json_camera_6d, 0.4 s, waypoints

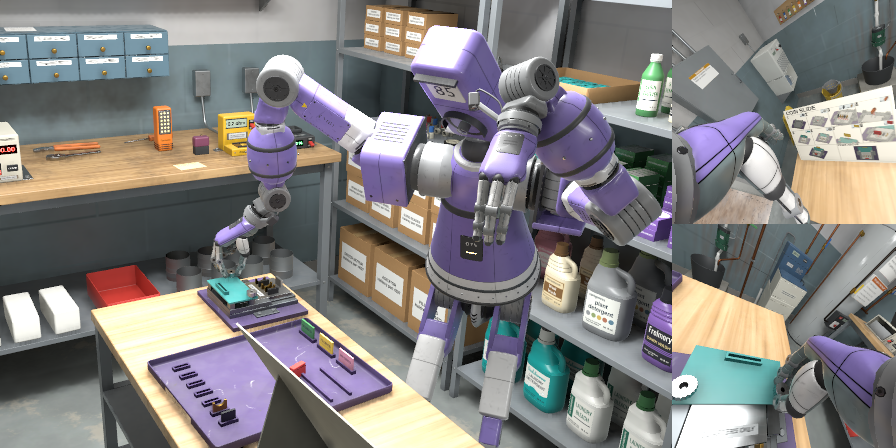R -258 115 1835, -4 94 34, -100 -1 -8, 13, tips 15 31 124, 25 58 126, 6 60 125, -10 43 56. L 232 -3 1125, -4 93 35, 39 -31 87, 96, tips 15 12 123, 21 -106 124, 4 -106 125, -13 -107 122. Base. Camera 834, 4 -94 -35
{"right": {"position": [-0.258, 0.115, 1.835], "rotation": [0.068, 0.346, -0.936, -0.997, -0.013, -0.077], "gripper": 0.013, "thumb": [0.015, 0.031, 0.124], "index": [0.025, 0.058, 0.126], "middle": [0.006, 0.060, 0.125], "ring": [-0.010, 0.043, 0.056]}, "left": {"position": [0.232, -0.003, 1.125], "rotation": [-0.921, -0.173, 0.349, 0.387, -0.310, 0.868], "gripper": 0.096, "thumb": [0.015, 0.012, 0.123], "index": [0.021, -0.106, 0.124], "middle": [0.004, -0.106, 0.125], "ring": [-0.013, -0.107, 0.122]}, "base": [0.000, 0.000, 0.000]}

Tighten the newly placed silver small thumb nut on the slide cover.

{"right": {"position": [-0.257, 0.116, 1.837], "rotation": [-0.059, 0.343, -0.937, -0.997, -0.062, 0.040], "gripper": 0.000, "thumb": [0.016, 0.041, 0.121], "index": [0.023, 0.049, 0.123], "middle": [0.006, 0.054, 0.123], "ring": [-0.010, 0.043, 0.056]}, "left": {"position": [0.233, -0.005, 1.126], "rotation": [-0.921, -0.174, 0.349, 0.387, -0.309, 0.869], "gripper": 0.096, "thumb": [0.015, 0.012, 0.123], "index": [0.021, -0.106, 0.124], "middle": [0.004, -0.106, 0.125], "ring": [-0.013, -0.107, 0.122]}, "base": [0.000, 0.000, 0.000]}
